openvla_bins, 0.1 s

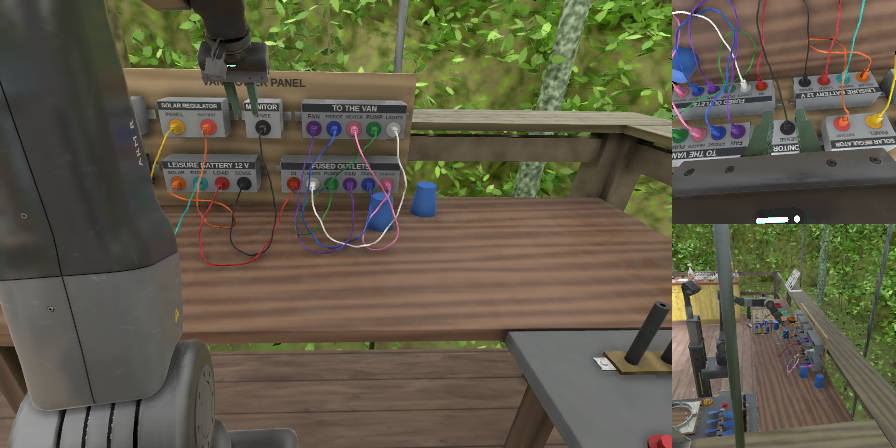R -176 -229 685, -4 51 86, -100 0 -4, 24. Base. Camera 443, 2 -89 -46

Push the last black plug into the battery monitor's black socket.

done
